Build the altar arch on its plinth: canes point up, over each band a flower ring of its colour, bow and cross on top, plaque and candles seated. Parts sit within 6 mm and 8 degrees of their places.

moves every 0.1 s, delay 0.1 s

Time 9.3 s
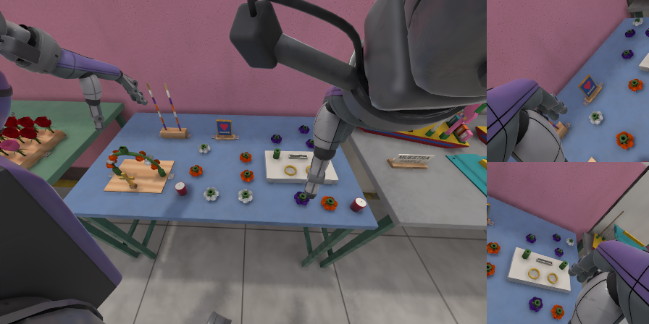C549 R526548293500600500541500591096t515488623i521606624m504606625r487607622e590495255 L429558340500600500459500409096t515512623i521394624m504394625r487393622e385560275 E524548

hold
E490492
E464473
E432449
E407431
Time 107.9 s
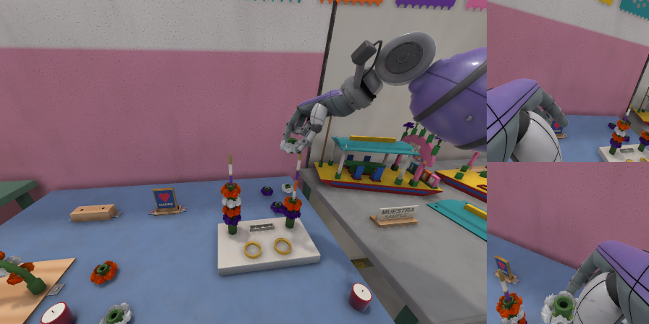C526 R531534350452587487470498595025t515518625i515571625m507545564r490542557e602530281 L402525267574562524514521403042t515492624i515414625m507456574r490459566e388536170 E494526

R513500510501504500500
hold
hold
R500500500
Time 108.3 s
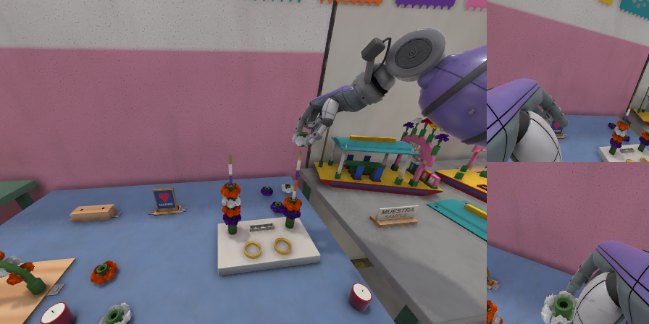C526 R536534354451587490475497597025t515518625i515571625m507545564r490542557e602530281 L402525267574562524514521403042t515492624i515414625m507456574r490459566e388536170 E494526

R500501500
R500510500
R500521500
R500532500
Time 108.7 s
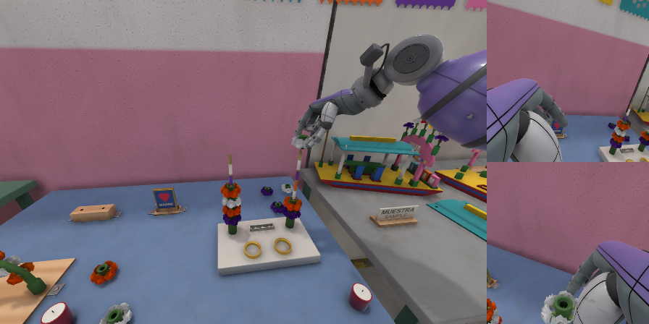C526 R536538354451587490475497597024t515518625i515571625m507545564r490542557e603532280 L402525267574562524514521403042t515492624i515414625m507456574r490459566e388536170 E494526

R501539500
R501543500
R500547500499500501500e509515490
R500549500
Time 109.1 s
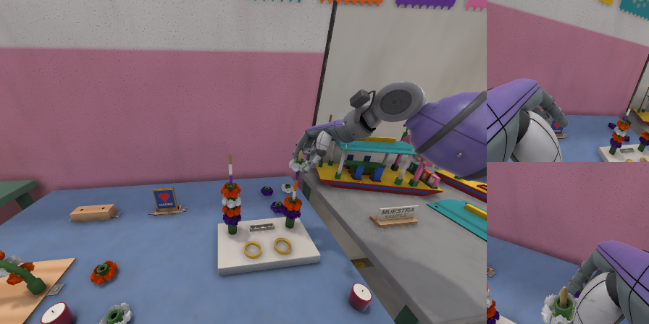C526 R536557354451586489475498597024t515518625i515571625m507545564r490542557e607539276 L402524267574563524514521403042t515492624i515414625m507456574r490459566e388536170 E494526

R500546500500500500500t501505499i500496499
R500539500t500502500i500499500
R500528500t500499500i500501500
R500516500t500498500i500501500
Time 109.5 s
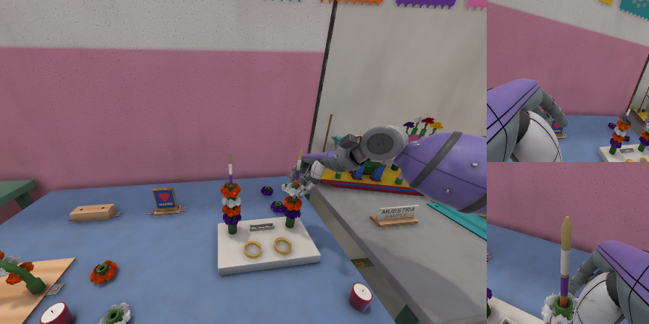C526 R536574354451586489475498597026t515518625i515572625m507545564r490542557e608545274 L402524267574562524514521403042t515492624i515414625m507456574r490459566e388536170 E494526

R500505500t500498500i500502500
Rt500498500i500502500
Rt500495500i500506500m500500502r500500501
Rt500491500i500511500m500499505r500499505
Ri500510500m500499507
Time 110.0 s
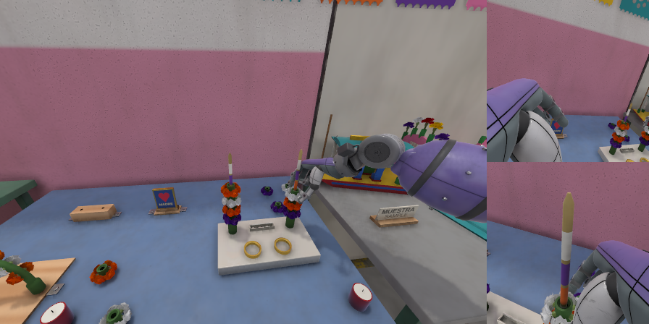C526 R536575354451586489475498597032t515514625i515577625m507545565r490542557e608545274 L402524267574562524514521403042t515492624i515414625m507456574r490459566e388536170 E494526

Rt500496500i500507500m500500506r500499506
Rm500500505r500499505
R510498502
R523495505i500499500
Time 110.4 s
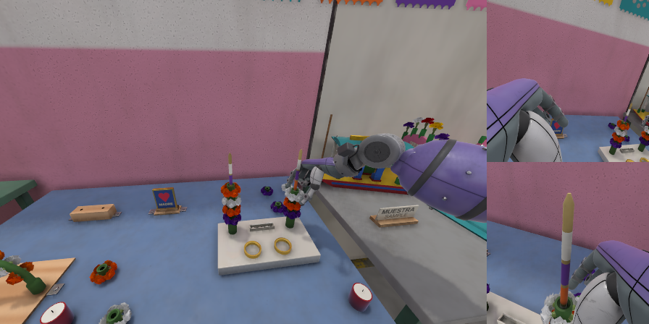C526 R536575354451586489475498597042t515508625i515586625m507544573r490540565e609545274 L402524267574562524514521403042t515492624i515414625m507456574r490459566e388536170 E494526

R529490498t500502500i500497500
R526485484t500499500i500499500
R513483469t501500500i500499500
R495483459t500505500i500494500m500500499r500500499
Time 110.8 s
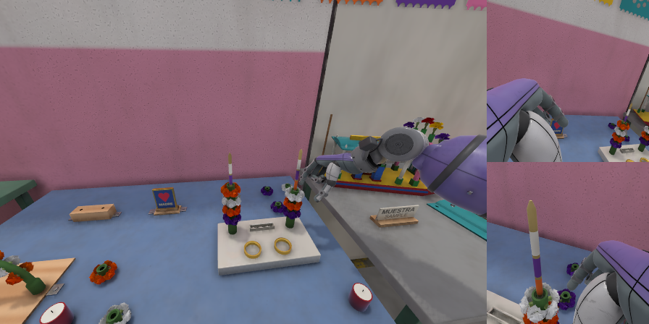C526 R547570350451586490475498597041t515508625i515584625m507544574r490540566e614543265 L402524267574562524514521403042t515492624i515414625m507456574r490459566e388536170 E494526

R479485458500499500500t500501500i500501500m500500501r500500501
R468488460i500502500
R461491466499498500500r500500501e500494501
R456493473i500501500
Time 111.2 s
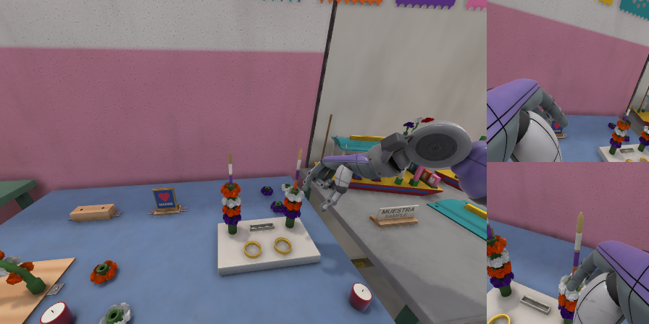C526 R537564332451587490474497597039t515510625i515584626m507544574r490540566e617540261 L402524267574562524514521403042t515492624i515414625m507456574r490459566e388536170 E494526

R452495479
R448497484500498500500
R448500490
R448502494500498500500e471500537
